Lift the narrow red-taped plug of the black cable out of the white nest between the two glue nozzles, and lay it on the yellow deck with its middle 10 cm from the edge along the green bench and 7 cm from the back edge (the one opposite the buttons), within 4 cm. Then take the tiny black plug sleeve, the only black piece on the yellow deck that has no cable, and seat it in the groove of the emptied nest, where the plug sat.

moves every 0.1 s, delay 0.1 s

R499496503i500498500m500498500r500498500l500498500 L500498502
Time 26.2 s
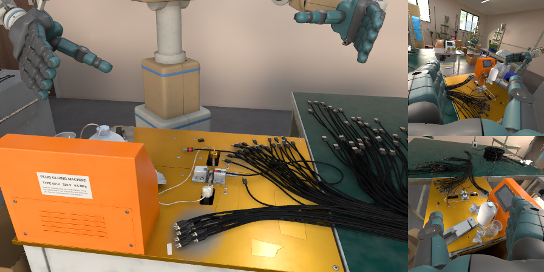C527 R427554438578549461461488409156t500404681i543593684m514593684r486593684l457593684e337469516 L584534468433507426427480565156t500597680i543407683m514407683r486407683l457407683e574516579

Rt500494496i500502498m500502498r500502498l500502498
Rt500506502i500487504m500487504r500487504l500487504
Rt500522508i500487504m500487504r500487504l500487504
Rt500522508i500487504m500487504r500487504l500487504
Rt500522507i500487503m500487503r500487503l500487503
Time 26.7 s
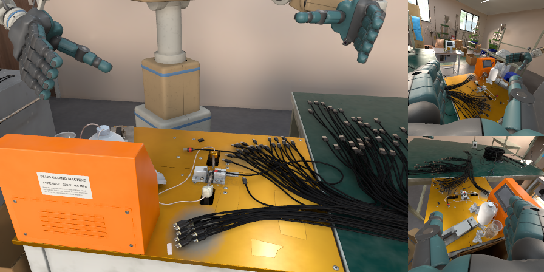C527 R427554438578549461461488409145t500412683i543582687m514582687r486582687l457582687e337468516 L584534468433507426427479565156t500597680i543407683m514407683r486407683l457407683e574516579

Rt500522505i500487503m500487503r500487503l500487503
Rt500522504i500487502m500487502r500487502l500487502
Rt500523503i500487502m500487502r500487502l500487502
Rt500523502i500487502m500487502r500487502l500487502
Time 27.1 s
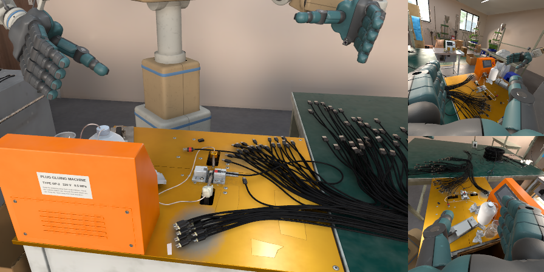C527 R427554438578549461461488409107t500435689i543568690m514568690r486568690l457568690e337468516 L584534468433507426427480565156t500597680i543407683m514407683r486407683l457407683e574516579

Rt500523501i500487501m500487501r500487501l500487501
Rt500523499i500490500m500490500r500490500l500490500
Rt500522499
Rt500522497i500495499m500495499r500495499l500495499 L499498502
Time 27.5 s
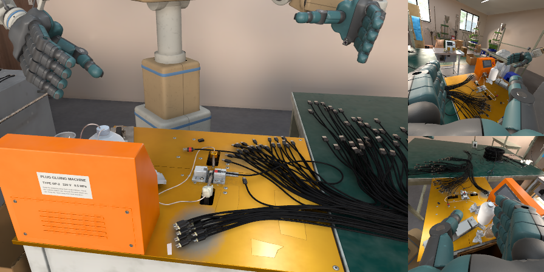C527 R427554438578549461461488409070t500458691i543554691m514554691r486554691l457554691e337468516 L584534468433507426427480565156t500597680i543407683m514407683r486407683l457407683e574516579

Rt500522496i500495499m500495499r500495499l500495499
R501496502499501500500t500518495i500495499m500495499r500495499l500495499
R505497501496502501500t500515495i500495499m500495499r500495499l500495499
R511498500492504502500t500512495i500495499m500495499r500495499l500495499
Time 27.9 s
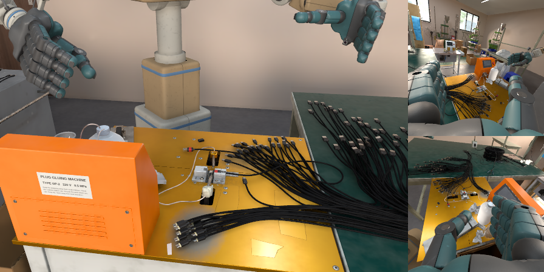C527 R427554438577549459460487409043t500480687i543549690m514549690r486549690l457549690e337470517 L584534468433507426427480565156t500597680i543407683m514407683r486407683l457407683e574516579

R516499499488507503500t500510495i500495499m500495499r500495499l500495499
R519498498486509504500t500509495i500495499m500495499r500495499l500495499
R521495496485510506500t500508495i500495499m500495499r500495499l500495499
R522492494486510507500t500507495i500496499m500496499r500496499l500496499
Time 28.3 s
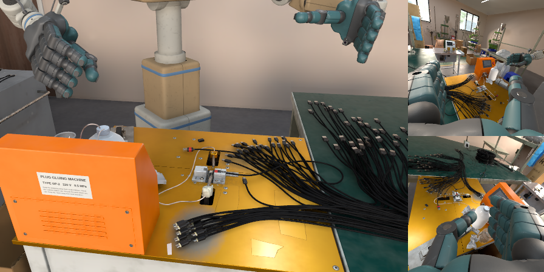C527 R435555435569544443452469418027t500491682i543543688m514543688r486543688l457543688e338488527 L584534468433507426427480565156t500597680i543407683m514407683r486407683l457407683e574516579

R523490494488510509500t500507495i500496499m500496499r500496499l500496499
R524489492490511511500t500507494i500497498m500497498r500497498l500497498
R527489491492511512500t500506494i500497498m500497498r500497498l500497498
R532489490494509514500t500506494i500497498m500497498r500497498l500497498
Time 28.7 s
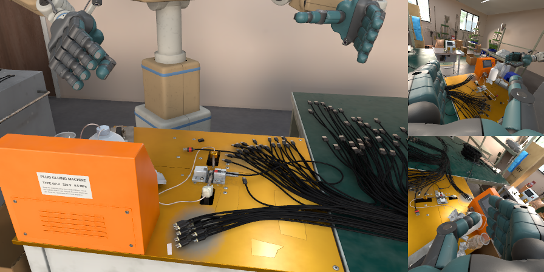C527 R445551431553542426446448433015t500498676i543539687m514539687r486539687l457539687e350512534 L584534468433507426426480565156t500597680i543407683m514407683r486407683l457407683e574516579

R538489490497507516500i500496498m500496498r500496498l500496498
R543491492501504517500i500495498m500495498r500495498l500495498
R548493494505500517500i500496498m500496498r500496498l500496498
R549495496507496517500
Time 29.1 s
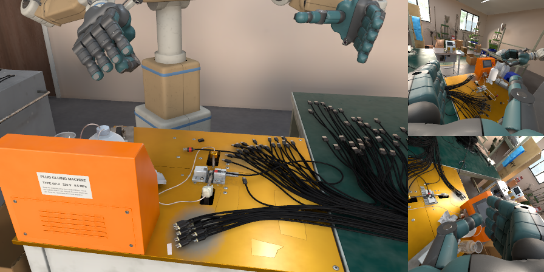C527 R461548426535550421454435439006t500502672i543534684m514534684r486534684l457534684e382537531 L584534468433507426426479565156t500597680i543407683m514407683r486407683l457407683e574516579

R549496498508493516500
R546498501509492515500
R543497502509491514500
R540497502509490513500
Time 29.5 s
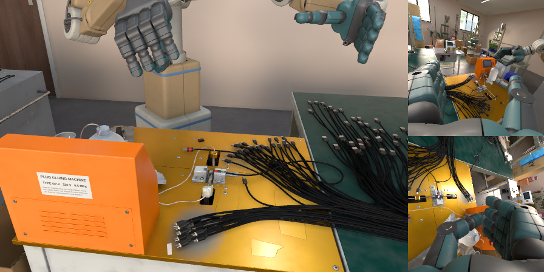C527 R482547425529566431476435428004t500503672i543532683m514532683r486532683l457532683e413543520 L584534468433507426426479565156t500597680i543407683m514407683r486407683l457407683e574516580

R535497502509489513500
R531497502509490513500
R526498501509491513500
R522498501509491513500
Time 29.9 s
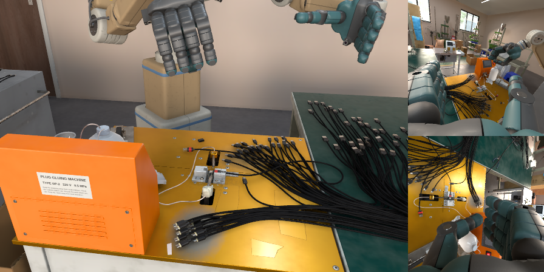C527 R497547425524580445500443418004t500503672i543532683m514532683r486532683l457532683e433539509 L584534468433507426426479565156t500597680i543407683m514407683r486407683l457407683e574516580

R516498500509492513500
R511497500508494512500
R506497500506495510500
R502498500504497507500
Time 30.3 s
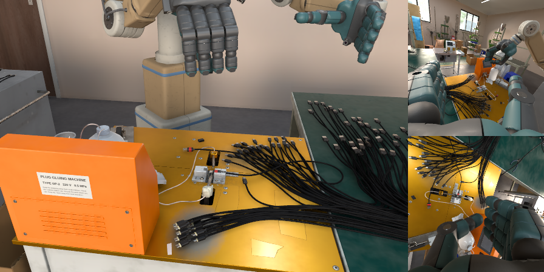C527 R504547425513590458519456412004t500503672i543532683m514532683r486532683l457532683e444532500 L584534468433507426426479565156t500597680i543407683m514407683r486407683l457407683e574517580

R500498500502499503500
hold
hold
R499499501
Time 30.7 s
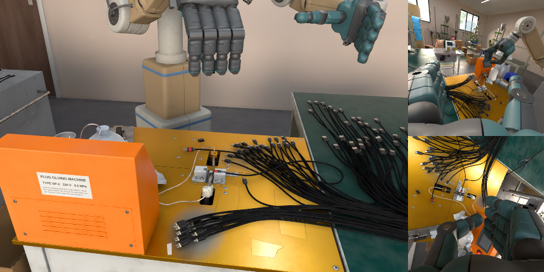C527 R504547425510591460522459411004t500503672i543532683m514532683r486532683l457532683e445531499 L584534468433507426427480565156t500597680i543407683m514407683r486407683l457407683e574517580

R499499501
R499498502
R498498502
hold
hold
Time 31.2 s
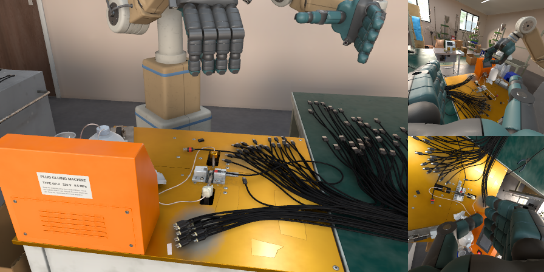C527 R504547425510591460522459412004t500503672i543532683m514532683r486532683l457532683e445531499 L585534468433507426427479565156t500597680i543407683m514407683r486407683l457407683e574516580

hold
hold
R499501501e503500496 L498501502e502496492
R499507501e503505496 L498506502e502502492
R499513501e503512496 L498512502e502508492
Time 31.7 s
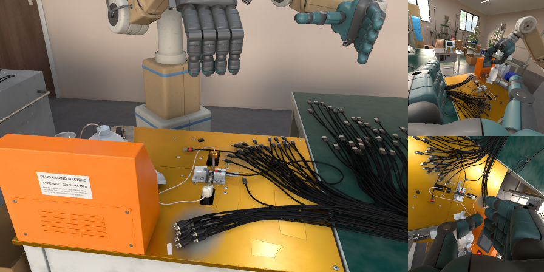C527 R504549425510591460522459412004t500503672i543532683m514532683r486532683l457532683e445533499 L584536468433507426427480565156t500597680i543407683m514407683r486407683l457407683e574518580

R499518501e503516496 L499517501e502512492
R499522501e502519497 L499522501e502514491
R499524501e502520499 L498524501e502514491
R499522501e502519498 L498522502e502515492
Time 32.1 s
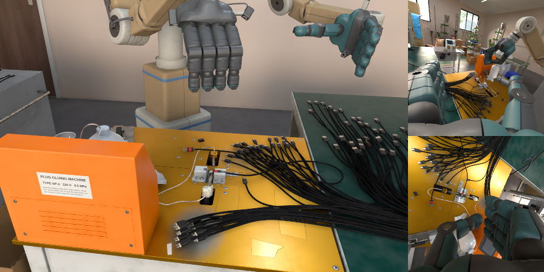C527 R504559425510591460522459411004t500503672i543532683m514532683r486532683l457532683e445542499 L585546468433507426427480565156t500597680i543407683m514407683r486407683l457407683e574526579

R499520501e502518497 L498519502e502514493
R499518501e502517496 L498517502e502514493
R499519501e502517496 L498518502e502514493
R499518501e503518496 L498517501e502515493
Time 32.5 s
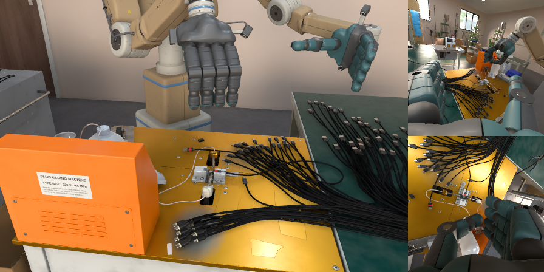C527 R504568425510591460522459411004t500503672i543532683m514532683r486532683l457532683e445551500 L584555468433507426427480565156t500597680i543407683m514407683r486407683l457407683e574535579

R499519501e503518496 L499518501e502515493
R499519500e502518496 L499519501e502515493
R499520500e502518496 L498520502e502515493
R499518501e503518496 L498518502e502516494
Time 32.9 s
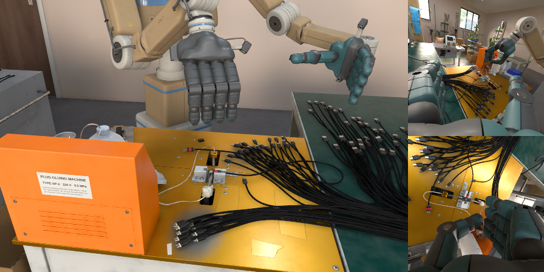C527 R504577425510591460522459411004t500503672i543532683m514532683r486532683l457532683e445560499 L584564468433507426427479565156t500597680i543407683m514407683r486407683l457407683e574544579

R499517501e503518496 L498517501e502516494
R499519501e503518496 L499518501e502516493
R499521501e502519496 L498519501e502516493
R499519501e502519496 L498518502e502517494
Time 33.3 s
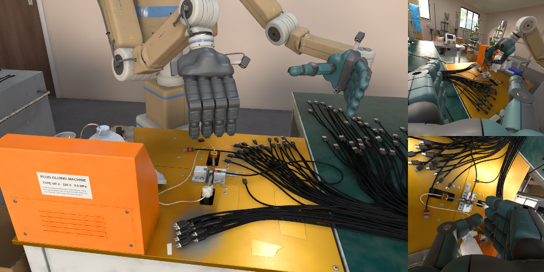C527 R504586425510591460522459411004t500503672i543532683m514532683r486532683l457532683e445569499 L584573468433507426427479565156t500597680i543407683m514407683r486407683l457407683e574554579

R499518501e503518496 L498517502e502517495
R499518501e503518496 L499517502e502517494
R499516501e503518495 L499515501e502517495
R499511501e503516493 L498511501e503517496
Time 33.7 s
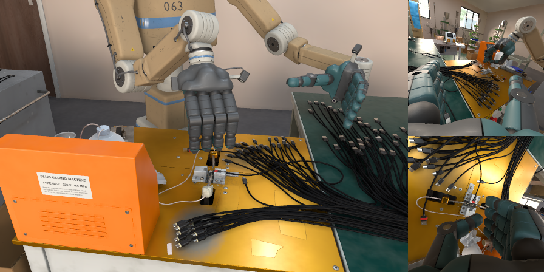C527 R504595425510591460522459411004t500503672i543532683m514532683r486532683l457532683e445578499 L584582468433507426427479565156t500597680i543407683m514407683r486407683l457407683e574564580

R499505501e503508494 L498504501e502509495
hold
hold
hold
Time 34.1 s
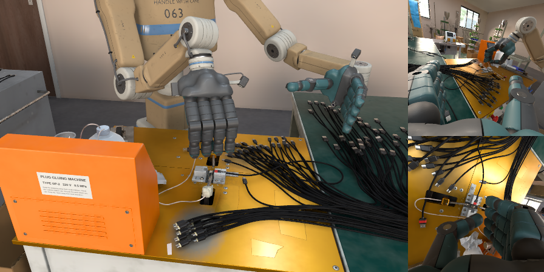C527 R504595425510591460522459412004t500503672i543532683m514532683r486532683l457532683e445581498 L584583468433507426427480565156t500597680i543407683m514407683r486407683l457407683e574567581

hold
hold
R510503500
R520508499500499500500
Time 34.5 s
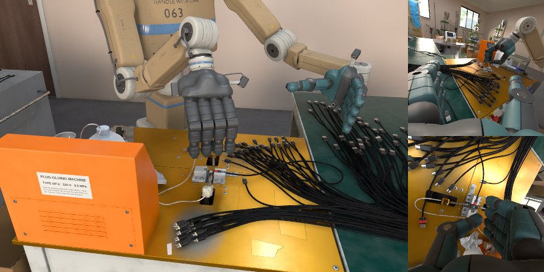C527 R505596425510591460522459411004t500503672i543532683m514532683r486532683l457532683e446580498 L584583468433507426427480565156t500597680i543407683m514407683r486407683l457407683e574567580

R530512498
R533515498
R530517498500500500500
R522518499
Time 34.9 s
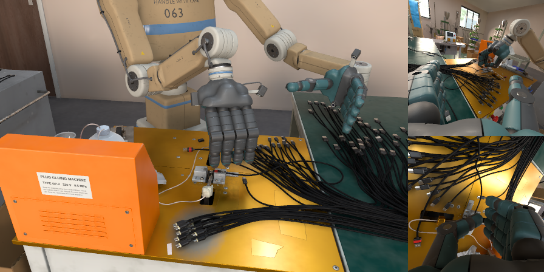C527 R519603423509592461523460411004t500503672i543532683m514532683r486532683l457532683e456578500 L585583468433507426427479565156t500597680i543407683m514407683r486407683l457407683e574567581

R512517500
R503515501
R498509501
hold
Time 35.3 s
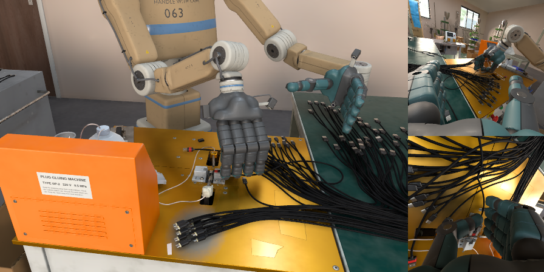C527 R522610423510592461523460411004t500503672i543532683m514532683r486532683l457532683e458578502 L584583469433507426427479565156t500597680i543407683m514407683r486407683l457407683e574567581

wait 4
R499498500
hold
hold
hold
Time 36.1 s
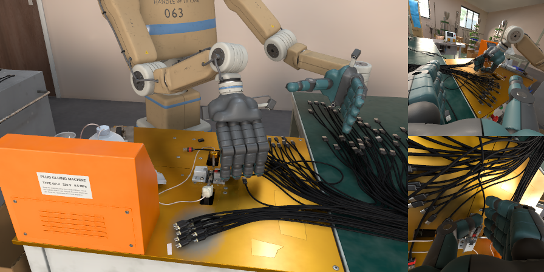C527 R522610423510591461523460411004t500503672i543532683m514532683r486532683l457532683e457578502 L584583468433507426427479565156t500597680i543407683m514407683r486407683l457407683e574567581

R498499501
R498501501
R499503501
R499503500
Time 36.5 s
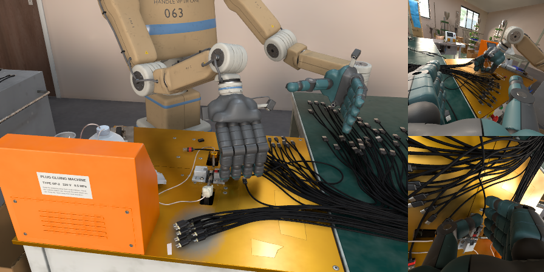C527 R522611423510592461523460411004t500503672i543532683m514532683r486532683l457532683e457579502 L584583468433507426427479565156t500597680i543407683m514407683r486407683l457407683e574567581

R499503500
R499502501
R499502501
R499498501
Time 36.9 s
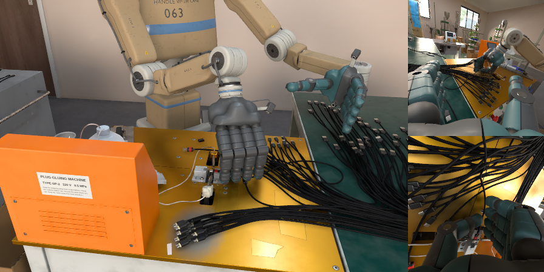C527 R522612423510591461523459412003t500503671i543532683m514532683r486532683l457532683e457579503 L584583468433507426427479565156t500597680i543407683m514407683r486407683l457407683e574567581

hold
R499498500
hold
hold
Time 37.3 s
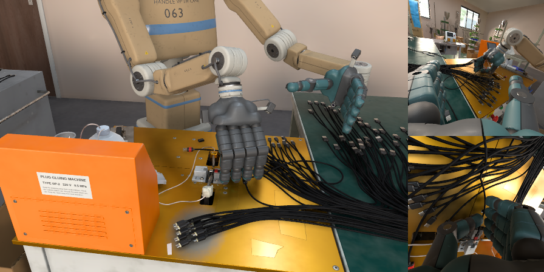C527 R522612423510592461523460411003t500503671i543532683m514532683r486532683l457532683e457579502 L584583468433507426427479565156t500597680i543407683m514407683r486407683l457407683e574567580

hold
R499496501
R499495501
hold
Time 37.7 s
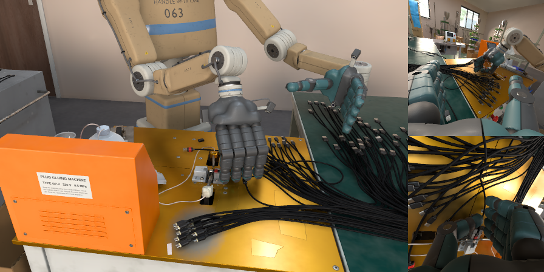C527 R522611423510591461523460411003t500503671i543532683m514532683r486532683l457532683e457579502 L584583468433507426427479565156t500597680i543407683m514407683r486407683l457407683e574567581

hold
R499498500
hold
hold
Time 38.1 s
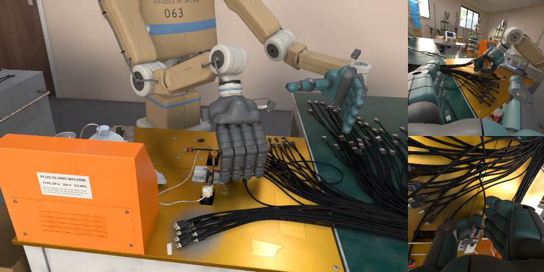C527 R522611423510591461523460411003t500503671i543532683m514532683r486532683l457532683e457579502 L584583468433507426427479565156t500597680i543407683m514407683r486407683l457407683e574567581

Ri500498501m500498501r500498501l500498501
hold
Ri500498501m500498501r500498501l500498501
Ri500497501m500497501r500497501l500497501
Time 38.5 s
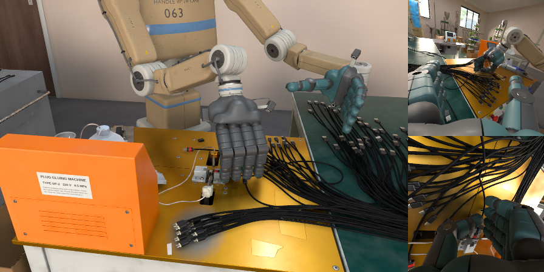C527 R522611423510591461523460411001t500503671i543530684m514530684r486530684l457530684e457579502 L584583468433507426427479565156t500597680i543407683m514407683r486407683l457407683e574567581

hold
Ri500497501m500497501r500497501l500497501
Ri500496500m500496500r500496500l500496500
Ri500496500m500496500r500496500l500496500
